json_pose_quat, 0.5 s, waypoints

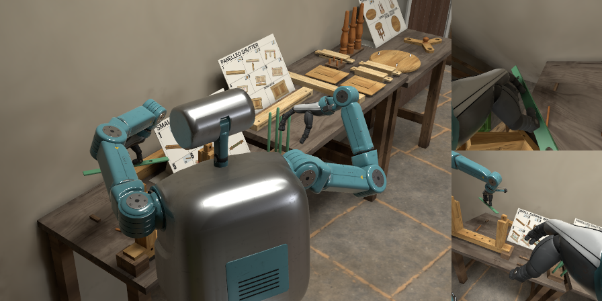R 364 -399 352, -1 47 -89, 93 33 16, 74, tips 15 2 124, 22 91 125, 4 91 126. L 581 119 237, -2 -1 -100, -7 -100 1, 24, tips 16 -20 107, 17 -74 108, 6 -44 63. Base. Camera -1162 591 1387, 77 -37 -52, -44 -90 0
{"right": {"position": [0.364, -0.399, 0.352], "rotation": [0.140, -0.545, -0.803, -0.194], "gripper": 0.074, "thumb": [0.015, 0.002, 0.124], "index": [0.022, 0.091, 0.125], "middle": [0.004, 0.091, 0.126]}, "left": {"position": [0.581, 0.119, 0.237], "rotation": [0.007, 0.999, -0.036, -0.011], "gripper": 0.024, "thumb": [0.016, -0.020, 0.107], "index": [0.017, -0.074, 0.108], "middle": [0.006, -0.044, 0.063]}, "base": [0.000, 0.000, 0.000]}

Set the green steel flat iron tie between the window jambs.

{"right": {"position": [0.364, -0.400, 0.352], "rotation": [0.140, -0.545, -0.803, -0.195]}, "left": {"position": [0.519, 0.046, 0.309], "rotation": [0.046, 0.992, 0.117, -0.003], "gripper": 0.009, "thumb": [0.017, -0.031, 0.103], "index": [0.018, -0.063, 0.103], "middle": [0.006, -0.045, 0.063]}}
